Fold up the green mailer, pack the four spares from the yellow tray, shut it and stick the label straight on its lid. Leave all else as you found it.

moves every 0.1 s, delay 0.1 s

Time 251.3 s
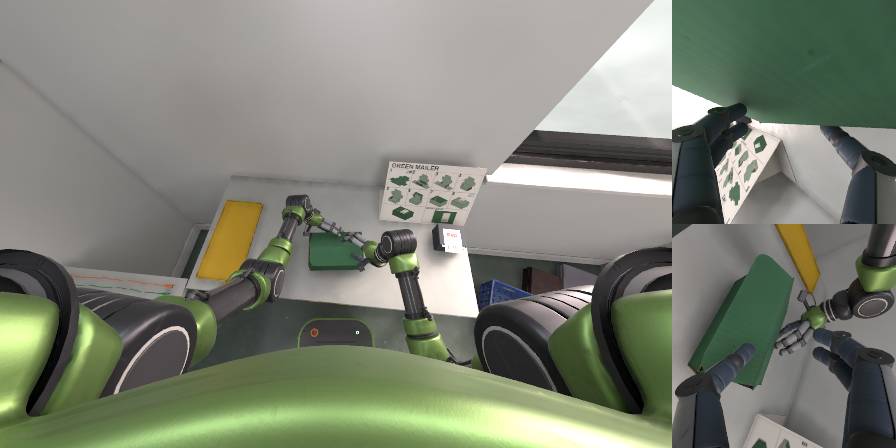C562 R511690325437563545461424552064t500459645i512540647m488540647e559652225 L497725358575563478449575543081t500550645i512452647m488452647e451645283 E500562

R460506495497520484500
R461507495496520484500
R461507495496520484500
R462507495496520484500
R470505496497515488500 Li500503500
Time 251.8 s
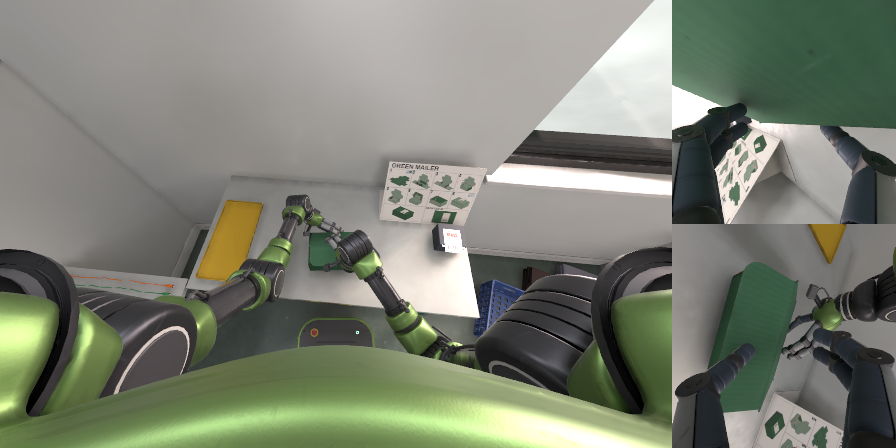C562 R497693324466576555462435566064t500459645i512540647m488540647e561654235 L496725358574563478449575543081t500550645i512452647m488452647e451645283 E500562

hold
R492501498499504497500
hold
hold
hold
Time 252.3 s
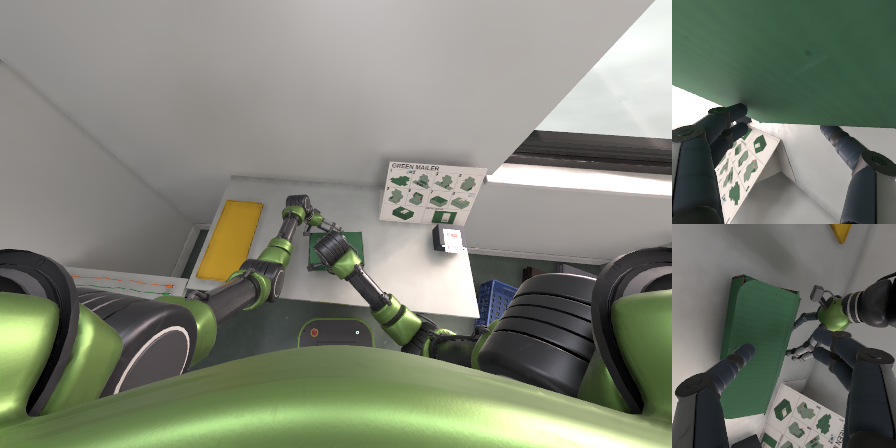C562 R491695323479580556464440571064t500459645i512540647m488540647e556654243 L497725358575563478450575543080t500550645i512452646m488452647e451645283 E500562

R501506496501501500500t500503500i500497500m500497500 L500500496
R501512494502501500500t500505500i500495500m500495500 L500500493
R502517500502501499500
R501517510t500502500i500498500m500498500 Li500501500
R501516520t500509499i500493499m500493499
